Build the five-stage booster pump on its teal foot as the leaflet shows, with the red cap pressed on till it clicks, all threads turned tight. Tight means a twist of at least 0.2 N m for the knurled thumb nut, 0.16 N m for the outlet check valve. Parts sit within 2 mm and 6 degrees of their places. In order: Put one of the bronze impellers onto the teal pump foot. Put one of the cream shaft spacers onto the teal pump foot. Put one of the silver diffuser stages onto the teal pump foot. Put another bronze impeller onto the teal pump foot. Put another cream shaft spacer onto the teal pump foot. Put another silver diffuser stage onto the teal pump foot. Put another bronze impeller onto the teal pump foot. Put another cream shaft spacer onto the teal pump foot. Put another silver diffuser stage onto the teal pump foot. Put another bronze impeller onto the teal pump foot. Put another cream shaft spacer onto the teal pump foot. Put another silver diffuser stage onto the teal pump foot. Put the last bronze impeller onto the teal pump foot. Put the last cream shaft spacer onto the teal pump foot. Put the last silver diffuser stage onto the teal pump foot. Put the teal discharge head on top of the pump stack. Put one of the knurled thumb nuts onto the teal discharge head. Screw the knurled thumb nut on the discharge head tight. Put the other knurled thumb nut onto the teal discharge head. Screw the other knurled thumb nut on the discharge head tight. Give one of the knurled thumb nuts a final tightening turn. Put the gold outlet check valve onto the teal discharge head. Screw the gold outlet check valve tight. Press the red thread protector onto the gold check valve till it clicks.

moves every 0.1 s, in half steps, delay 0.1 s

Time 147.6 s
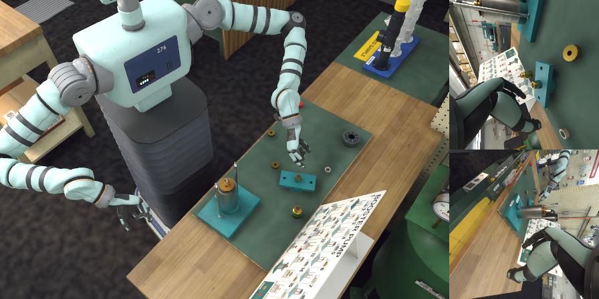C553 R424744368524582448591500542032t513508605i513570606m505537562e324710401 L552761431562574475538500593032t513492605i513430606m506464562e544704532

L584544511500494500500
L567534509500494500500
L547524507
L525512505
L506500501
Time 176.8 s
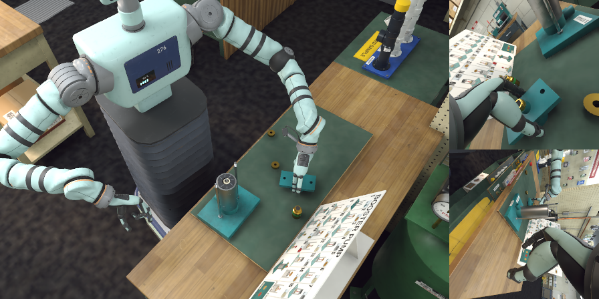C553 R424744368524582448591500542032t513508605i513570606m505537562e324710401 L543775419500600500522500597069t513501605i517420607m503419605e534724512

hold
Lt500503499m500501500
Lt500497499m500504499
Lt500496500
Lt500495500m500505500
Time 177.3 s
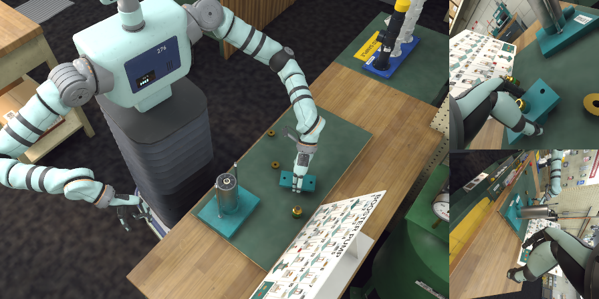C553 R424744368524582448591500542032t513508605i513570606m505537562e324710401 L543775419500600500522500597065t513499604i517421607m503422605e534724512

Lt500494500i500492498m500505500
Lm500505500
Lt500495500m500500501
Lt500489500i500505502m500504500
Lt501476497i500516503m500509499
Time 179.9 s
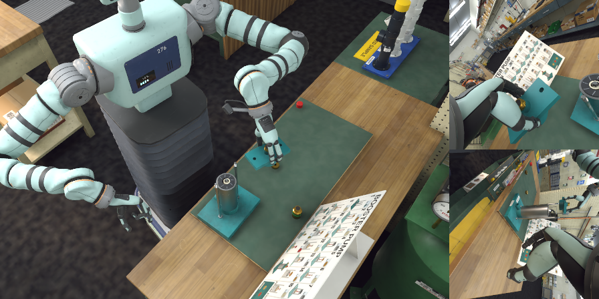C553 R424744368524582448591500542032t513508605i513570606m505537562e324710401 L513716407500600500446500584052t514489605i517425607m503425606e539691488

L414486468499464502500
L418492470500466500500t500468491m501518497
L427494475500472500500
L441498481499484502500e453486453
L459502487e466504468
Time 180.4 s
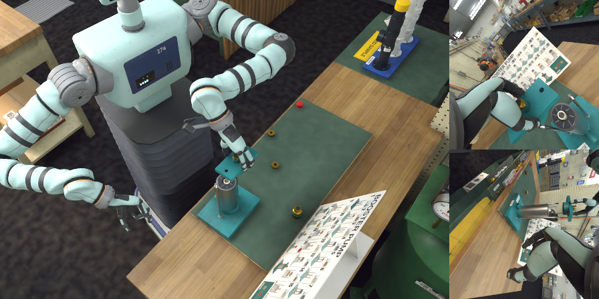C553 R424744367524582448591500542032t513508605i513570606m505537562e324710401 L491714398500600500423500563052t513489605i518425607m503425606e524677467

L480500495
hold
hold
hold
hold
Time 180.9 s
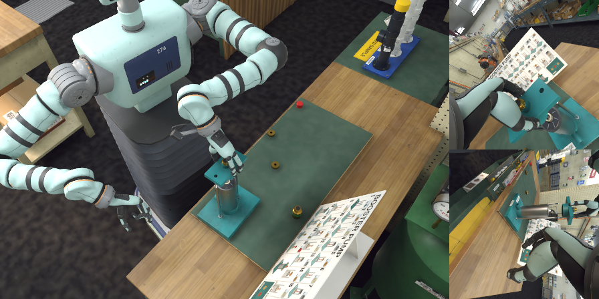C553 R424744368524582448591500542032t513508605i513570606m505537562e324710401 L486715395499600500421499562052t513489605i518425607m504425606e520677463

L500494504
hold
hold
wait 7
L497510505502500497500
L496526507505500496500
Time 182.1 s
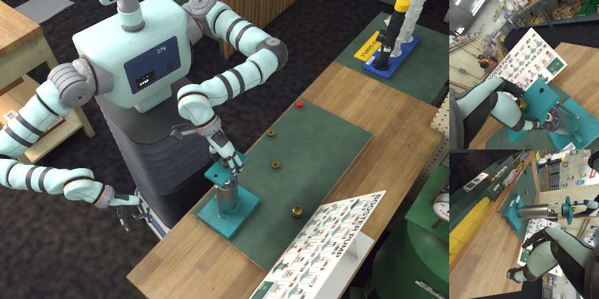C553 R424744368524582448591500542032t513508605i513570606m505537562e324710401 L486715395499600500421499562052t512489605i518425607m504425606e520677463

L496528507
L497522505501500498500
L500516504501500498500
L500516504t502468491i499516500
L500520504
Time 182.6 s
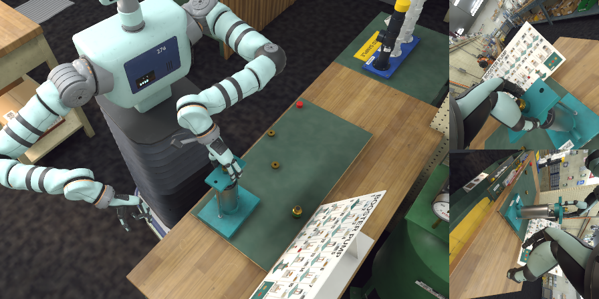C553 R424744367524582448591500542032t513508605i513570606m505537562e324710401 L485723396501600503421500562052t512489605i518425607m504425606e519681463

L501522503
L500518504
L500514504
hold
L501496503
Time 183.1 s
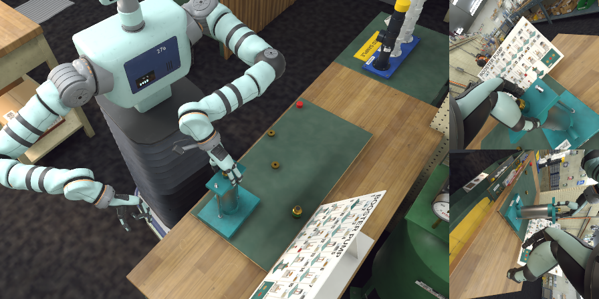C553 R424744368524582448591500542032t513508605i513570606m505537562e324710401 L485730396501600503421499562052t513490605i517425607m504425606e519686463

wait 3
L501498503t501483498i500508501m500509499
Lt500499500i500501500m500501500
Lt500501500i500499500m500499500
Lt500501500i500499500m500498500
L500498504t500501500i500498500m500498500
Lt500502500i500498500m500497500
Lt500509499i500494499m500493500
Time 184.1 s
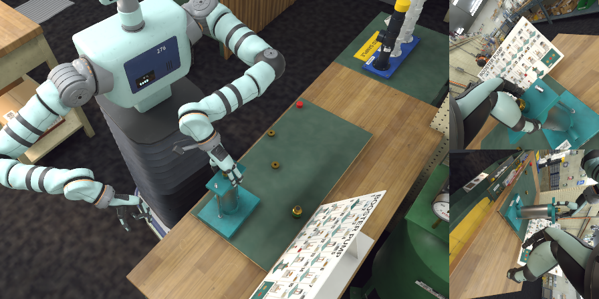C553 R424744368524582448591500542032t513508605i513570606m505537562e324710401 L485730396502600503421500562058t513493605i517422607m503423606e519686463

Lt500511500i500492498m500495500
Lt500508500i500492498m500498500
Lt500503500m500502499
Li500497499
Lt500499500
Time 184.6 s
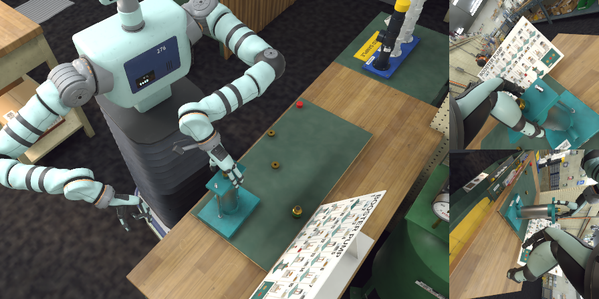C553 R424744368524582448591500542032t513508605i513570606m505537562e324710401 L485730396502600503421500562074t513503605i517413605m503419605e519686463

L501484503i500499500
L501462503i500501500e498484496
L504448509i500503501
L513448517i500504501
L532468536500498500500i500504500
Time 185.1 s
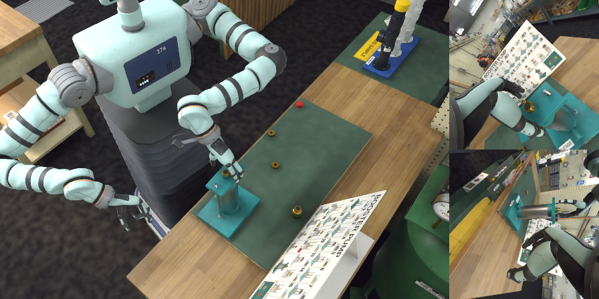C553 R424744368524582448591500542032t513508605i513570606m505537562e324710401 L486723397502600503421500562072t513502605i517414605m503420605e520682463

L554504558500496500500i500504500
L567532570499494502500e559528565
L571546573499494502500e558542574
L568554569500494500500e549546574
L562564565500494500500
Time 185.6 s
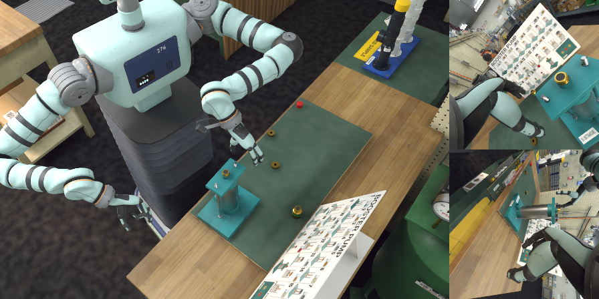C553 R424744368524582448591500542032t513508605i513570606m505537562e324710401 L501728413501600501419500559070t513502605i517419606m503420605e533684478

L554572558500494500500
L550578553500494500500
L547582549500494500500
L544586547500494500500
L544586547498494499500
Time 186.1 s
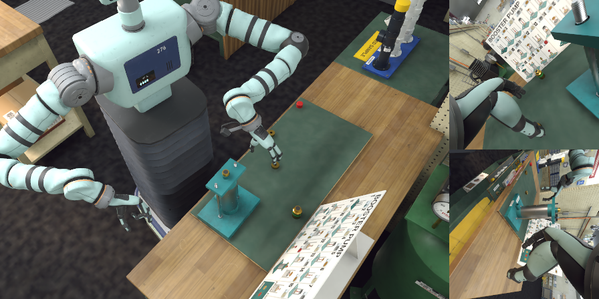C553 R424744368524582448591500542032t513508605i513570606m505537562e324710401 L516749427500600501416500554070t513502605i517419606m503420605e541698497

L544586547498494499500
L538574541498494499500
L530556532
L518534520500498500500
L506514510
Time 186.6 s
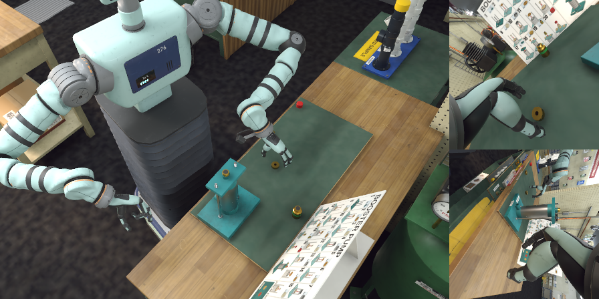C553 R424744368524582448591500542032t513508605i513570606m505537562e324710401 L526770437501600500414500550070t513502605i517419606m503420605e542709512

hold
hold
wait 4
L500496500
hold
hold
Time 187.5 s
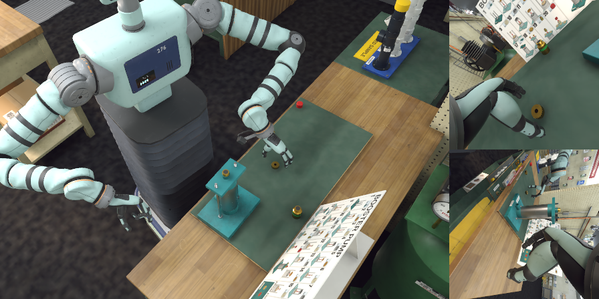C553 R424744368524582448591500542032t513508605i513570606m505537562e324710401 L526771437501600500413500550070t513502605i517419606m503420605e542710513

hold
L499514502t500495500i500505500m500506501
L497530501499498502500t500489500i500510500m500512501
L497532501t500489500i500511500m500512500
L499528502t500489500i500510500m500507500
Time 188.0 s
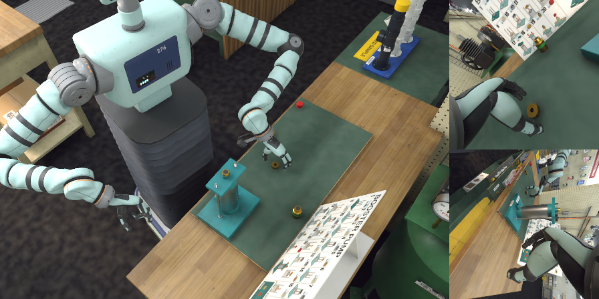C553 R424744368524582448591500542032t513508605i513570606m505537562e324710401 L526774437500600500413500549060t513497605i517424606m503425606e541712512

L501514503t500497500i500504500m500505500
Lt500497500i500504500m500503500
L499498502
Lt501487498i500509499m500505499
Lt500500499i500501500m500501500
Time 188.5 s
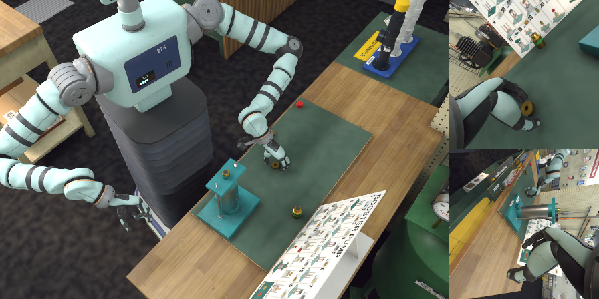C553 R424744368524582448591500542032t513508605i513570606m505537562e324710401 L526778437500600500413500549041t513488605i517434606m503434605e540714512

Lt500501500
Lt499500501i500502500m500502500
Lt500496501i500506500m500505500
Lt500495500m500505500
Lt500495500i500505500m500505500
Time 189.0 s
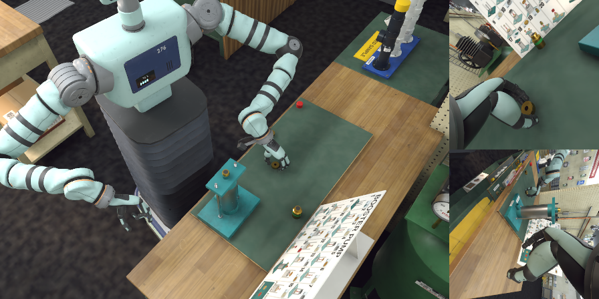C553 R424744368524582448591500542032t513508605i513570606m505537562e324710401 L526778437500600500413500549030t513483605i517440605m503439605e540714512

Lt500495500i500506500m500505500
Lt500495500i500506500m500505500
Lt500495500i500504500m500505500
Lt500497499i500503499m500501499
Lt500492498i500505498m500502499
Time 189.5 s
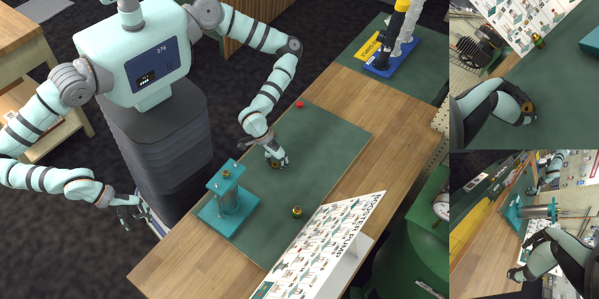C553 R424744368524582448591500542032t513508605i513570606m505537562e324710401 L526778437500600500413500549021t513479605i517446606m503445606e540714512

Lt501487496i500508497m500503498
Lt501485496i500509497m500504498
Lm500505498
L499494502
L499480502
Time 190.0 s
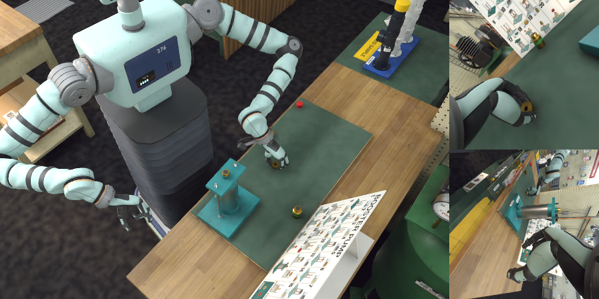C553 R424744368524582448591500542032t513508605i513570606m505537562e324710401 L526778437500600500413500549018t513477604i518447605m503444605e540714512

L500462500
L493442489e510470487
L485424475498502499500e508464470
L474418461e503466455
L470418452500502500500
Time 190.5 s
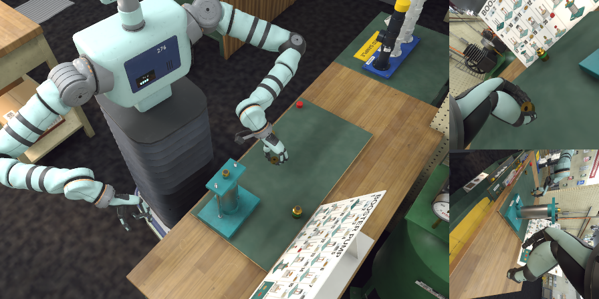C553 R424744368524582448591500542032t513508605i513570606m505537562e324710401 L524766434500600499413500550018t513477604i518447605m503444605e542708509

L468418448
L470418449502502501500
L470418449
L469420451500502500500
L469418451
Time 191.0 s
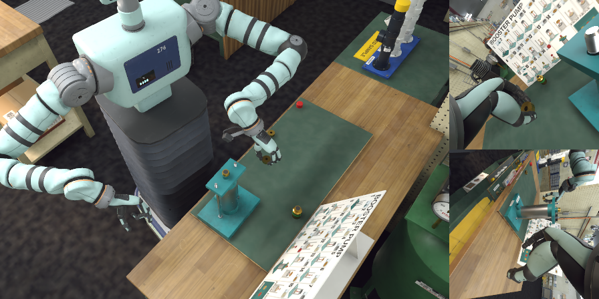C553 R424744368524582448591500542032t513508605i513570606m505537562e324710401 L515743418500600500414500551018t513477604i518447605m503444605e540698493

L469418451500504500500
L467420450
L463422448497502501500
L452434448497502501500
L438448451
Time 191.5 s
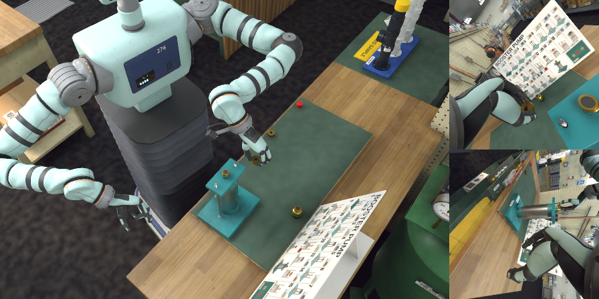C553 R424744368524582448591500542032t513508605i513570606m505537562e324710401 L507724405500600500415500553018t513477604i518447605m503444605e533684477

L423468457500504500500
L416486461e438490440
L421498465
L435504468497502501500
L453506474
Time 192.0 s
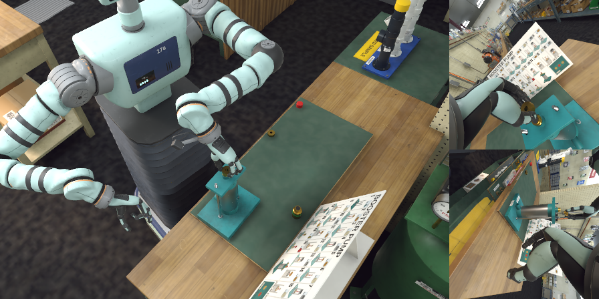C553 R423744368524582448591500542032t513508605i513570606m505537562e324710401 L485717391500600500416500555018t513477604i518447605m503444605e517677461

L468506479
L485502491
hold
hold
hold
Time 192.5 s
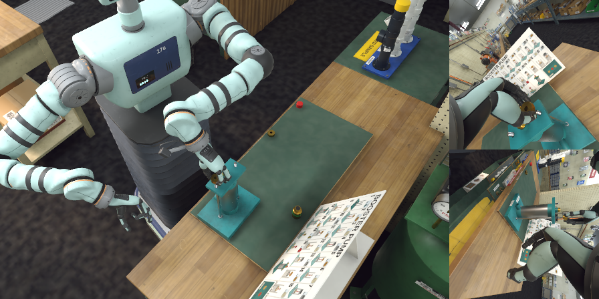C553 R424744368524582448591500542032t513508605i513570606m505537562e324710401 L479719387500600500417500555018t513477604i518447605m503444605e510678456

L501498503
hold
hold
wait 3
L501496505
hold
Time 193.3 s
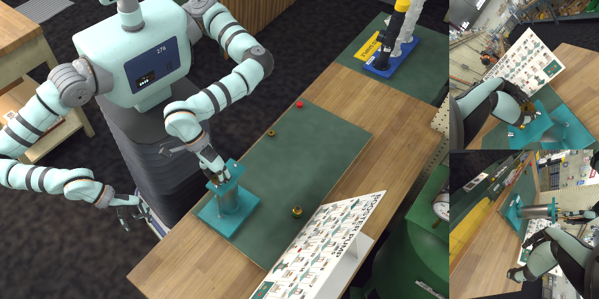C553 R424744368524582448591500542032t513508605i513570606m505537562e324710401 L479719387500600499417500555018t513477604i518447605m503444605e510678456

hold
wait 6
L499502502503500499500
L496508500
L496510500
L499510502t500487496m501506498
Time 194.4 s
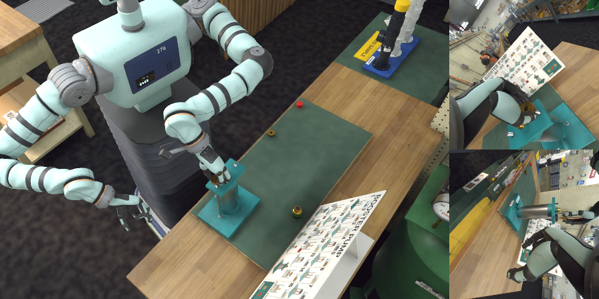C553 R424744368524582448591500542032t513508605i513570606m505537562e324710401 L479720387500600501417499555018t513477604i518447605m503444605e509679456

L500510504500500500500
L500512504
L501512503
L501512503500502500500
L500506504500516500500
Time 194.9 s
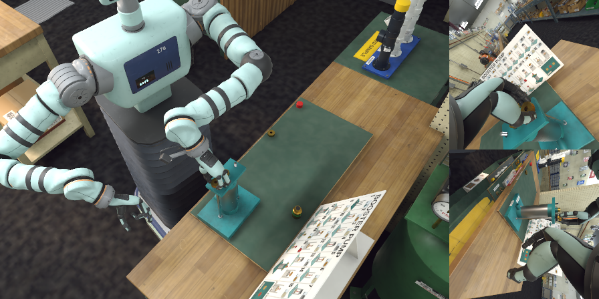C553 R424744368524582448591500542032t513508605i513570606m505537562e324710401 L478724387500600501417499555018t513477604i518447605m504444605e509681456

L500500504500530500500e518530513
L500498504500536500500
L500498504500536500500
L500498504500536500500
L500498504500536500500
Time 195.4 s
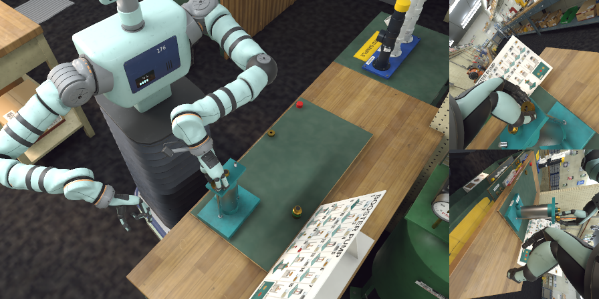C553 R424744368524582448591500542032t513508605i513570606m505537562e324710401 L478725387501600501433499575018t513477604i518447605m504445605e514687459

L500496504499536502500
L500498504499534502500
L500498504500522500500
hold
hold
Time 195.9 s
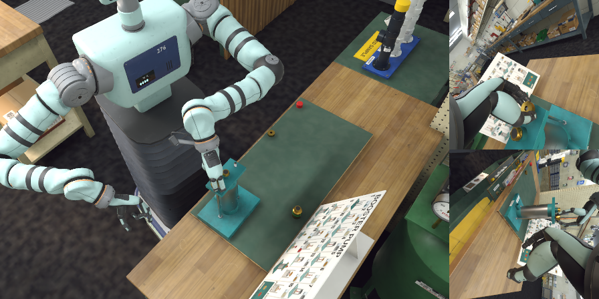C553 R424744368524582448591500542032t513508605i513570606m505537562e324710401 L478725387501600501459499591018t514477604i518447605m504445605e518692463

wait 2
Lt500493498i499504499m500503499
Lt499500500i500501500m500501500
Lt500501500i500499500m500499500
Lt500501500i500498500m500498500
Lt500502500i500498500m500498500
Lt500503500i500497500m500497500
Lt500508500i500491500m500492500
Lt499507500i500491500m500493500
hold
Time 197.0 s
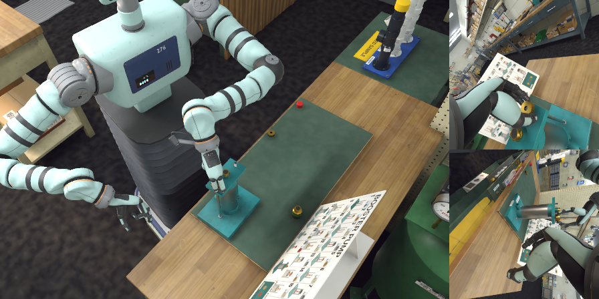C553 R424744368524582448591500542032t513508605i513570606m505537562e324710401 L478725387501600501459499591028t514481604i518442605m503440605e519692463

hold
hold
hold
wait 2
L505496496
L516494481497500501500
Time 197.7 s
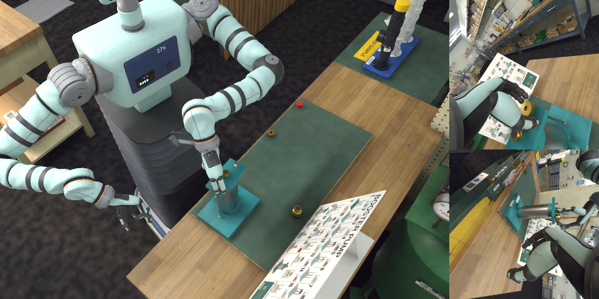C553 R424744368524582448591500542032t513508605i513570606m505537562e324710401 L478725387501600501459499591039t513486604i518435605m503435605e519692463

L525494482
L526496495
L526498499t498494500
L524498495t498491500
L516498489t498489500
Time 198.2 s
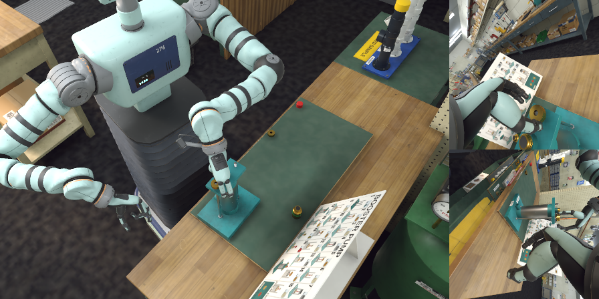C553 R423744368524582448591500542032t513508605i513570606m505537562e324710401 L484725384501600500459500591046t513494605i518435605m503435605e519692464

L506498482t500488499
L494498483t502489499
L485498486t504491499
L478496489t505494500
L474496496t506498500
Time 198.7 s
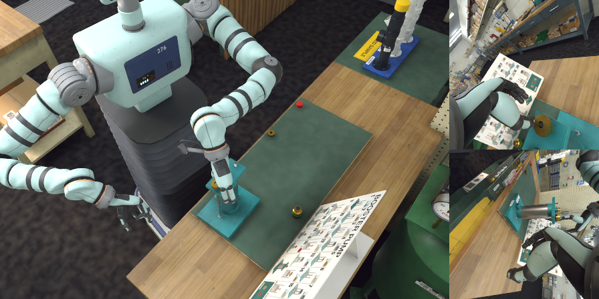C553 R424744368524582448591500542032t513508605i513570606m505537562e324710401 L484725379501600501459500591033t509480603i518435605m503435605e517692462

L475498504t506503501
L478500510t506506501
L485500517t504508502
L494498522t502510502
L505498524t500511501
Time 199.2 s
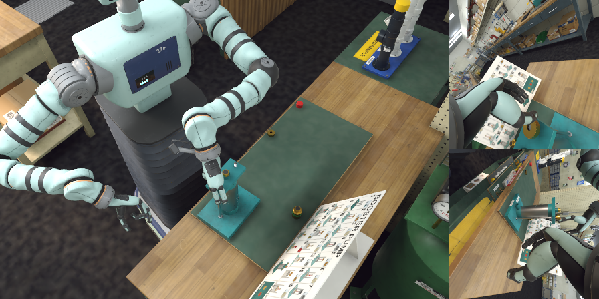C553 R423744367524582448591500542032t513508605i513570606m505537562e324710401 L479725380501600500459500591031t517478604i518435605m503435605e515692460

L514500523t497511501
L521498519t495510500
L527498514t493508500
L529498506t490503500
L525498496t491498500
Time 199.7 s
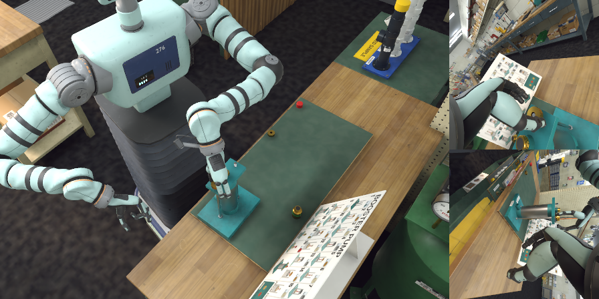C553 R423744368525582448591500542032t513508605i513570606m505537562e324710401 L482725384500600500459500591048t520496604i518435605m503435605e519692463

L518500490t490492500
L506500485t493490500
L493498484t497489500
L485496486t501491499
L480496490t504492500
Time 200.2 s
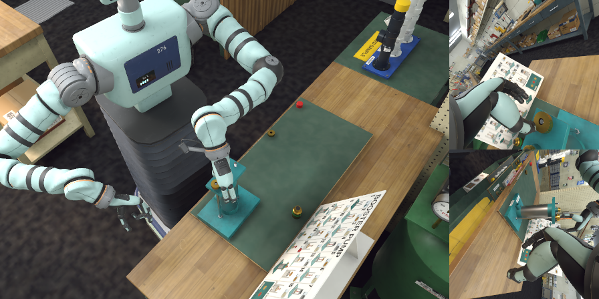C553 R424744367524582448591500542032t513508605i513570606m505537562e324710401 L485725380501600501459500591042t504490604i518435605m503435605e518692463

L475496495t508494500
L474496501t510498501
L474496508t511503501
L481498517t510507502
L493500524t508511502
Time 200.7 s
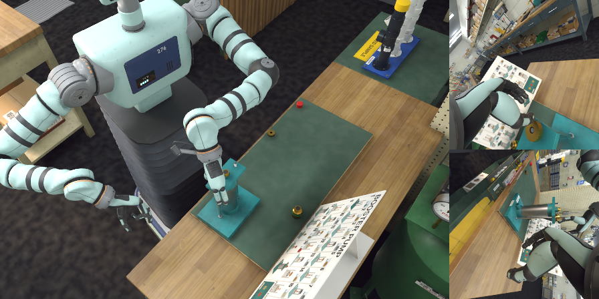C553 R424744367524582448591500542032t513508605i513570606m505537562e324710401 L479725379501600500459500591029t512476603i518435605m503435605e514692460

L505500526t504512502
L515498525t500512501
L522498518t496511501
L525498513t495508500
L525498505
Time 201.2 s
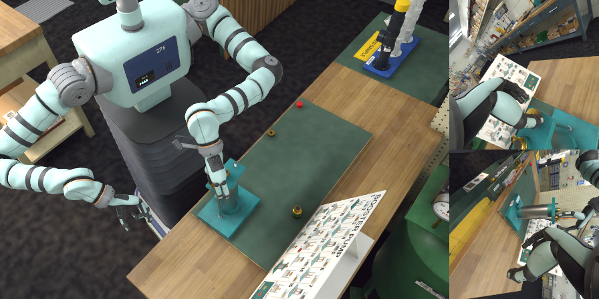C553 R423744368524582448591500542032t513508605i513570606m505537562e324710401 L481725383500600500459500591044t521491605i518435605m503435605e518692463

L524498498t493498500
L518498490t492494500
L509498485t492489500
L499498483t494486500
L489498484t499485500
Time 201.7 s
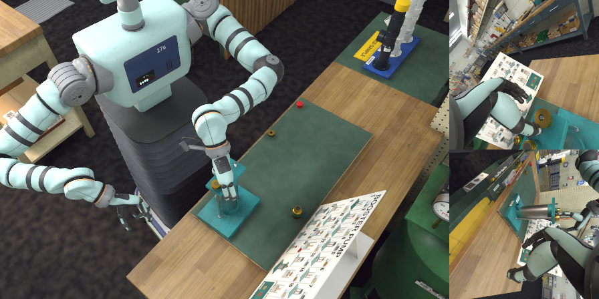C553 R424744368524582448591500542032t513508605i513570606m505537562e324710401 L485725382500600500459500591050t511498604i518435605m503435605e519693463

L479498488t503486500
L474496494t507488500
L476496497t511493500
L483496501t512498501
Lt511504501
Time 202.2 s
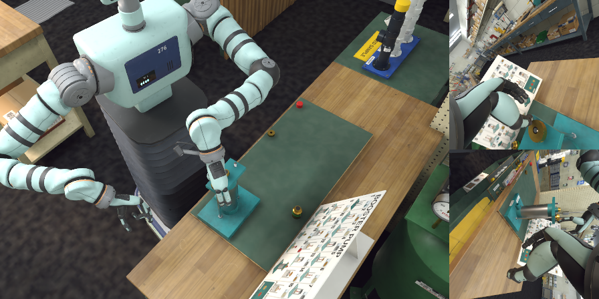C553 R424744367524582448591500542032t513508605i513570606m505537562e324710401 L482725378501600500459500591030t506477603i518435605m503435605e515692460

Lt507505501
Lt504507501
Lt498506501
Lt496506501
L501498503t494506501
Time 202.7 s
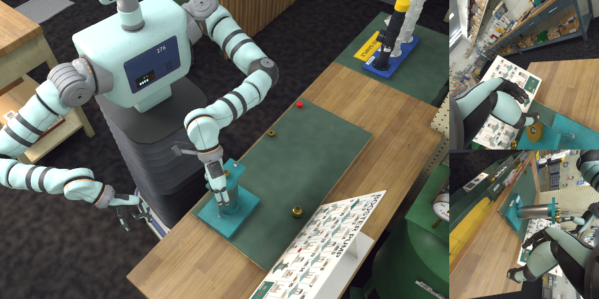C553 R424744368524582448591500542032t513508605i513570606m505537562e324710401 L480725379501600500459500591034t518482604i518435605m503435605e515692460

Lt494506500
L503500507t494507500
Lt493507500
Lt493508500
Lt492509500
L497498512t491509500
L493500516t490510500
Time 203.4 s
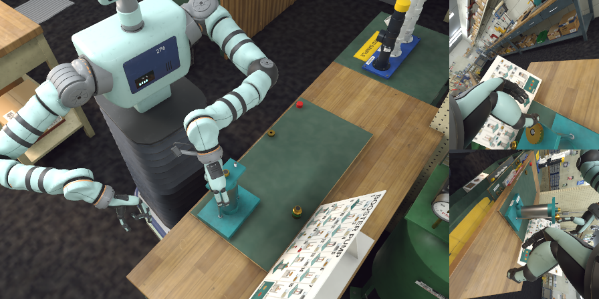C553 R423744367524582448591500542032t513508605i513570606m505537562e324710401 L480725378500600500458500591036t516483604i518435605m503435605e515692460

L494500522
R500494507500500500500 L500500528t490513500
L511498528t489515499
L522498525t488514499
L529498517t487508498
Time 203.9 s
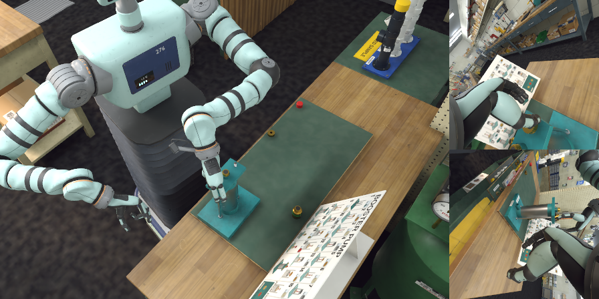C553 R423744367525582448591499542032t513508605i513570606m505537562e324710401 L478726381500600500458500591038t516485605i518435605m503435605e517693462

R504498500 L528498507t491500499
L520498498t503493501
L512498491t508491501
L504496489t508492501
L498496487t505495500
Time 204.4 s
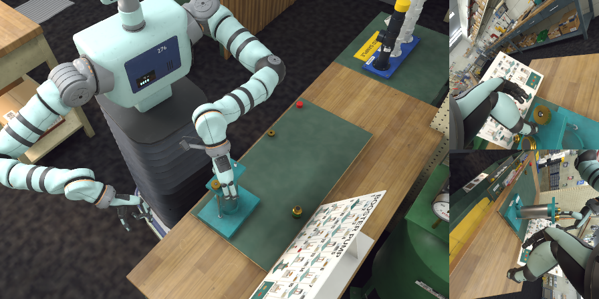C553 R424744367524582448591499542032t513508605i513570606m505537562e324710401 L485726383501600500459500591044t508492604i518435605m503435605e519693464

L491496488t505495500
L484496488t506495500
L476496490t508496500
L470496496t510498501
L469496505t512502501
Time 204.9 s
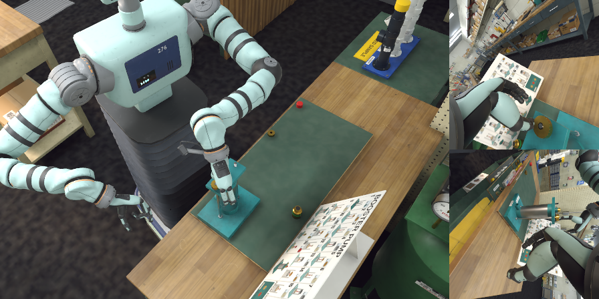C553 R424744368524582448591500542032t513508605i513570606m505537562e324710401 L484726379501600501459500591035t506483603i518435605m503435605e516693461

L476498513t510507501
L488498521t506509501
L502498524t502509501
L513498522t496503500
L519498518t494503500
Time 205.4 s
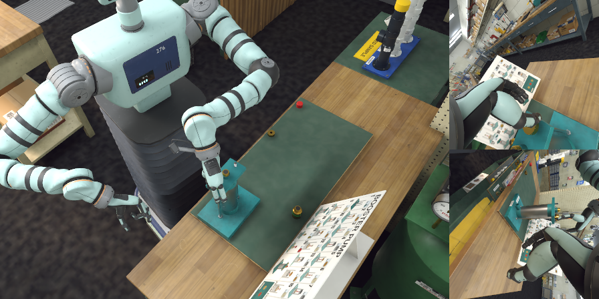C553 R423744368525582448591499542032t513508605i513570606m505537562e324710401 L479726381501600500459500591037t519484604i518435605m503435605e516693461

L522498513
L528498507500500500500t489499500
L530498501t488495500
L525498494t489490500
L514498485t492487500
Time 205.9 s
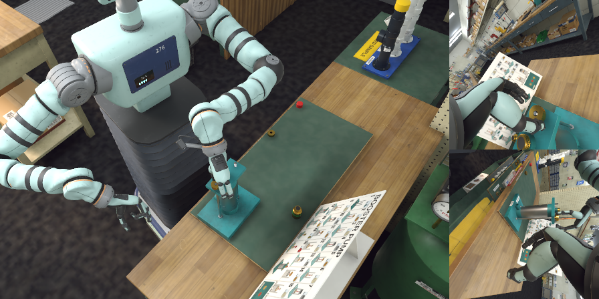C553 R423744368525582448591499542032t513508605i513570606m505537562e324710401 L484726384500600500459500591048t515496604i518435605m503435605e520693464

L500496481t498491500
L488496486t502498500
L483496490t504502500
L478496494t506503500
L474496501t508504501
